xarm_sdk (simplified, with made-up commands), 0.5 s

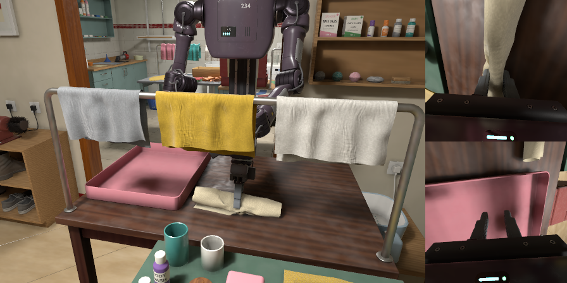R 457 -140 142, 34 0 -94, 94 0 34, 29. L 624 95 25, 37 0 -93, -93 0 -37, 23. Base. Camera 1380 201 510, -91 -22 -35, -24 97 0
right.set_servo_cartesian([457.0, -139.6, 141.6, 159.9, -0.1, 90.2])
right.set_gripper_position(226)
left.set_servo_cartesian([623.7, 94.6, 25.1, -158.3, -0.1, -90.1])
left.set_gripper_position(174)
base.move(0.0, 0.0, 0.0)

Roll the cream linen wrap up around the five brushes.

right.set_servo_cartesian([456.3, -139.6, 141.9, 159.9, -0.1, 90.2])
left.set_servo_cartesian([633.5, 94.3, 22.3, -158.3, 0.1, -90.1])
left.set_gripper_position(130)
base.move(-0.1, 0.0, 0.0)
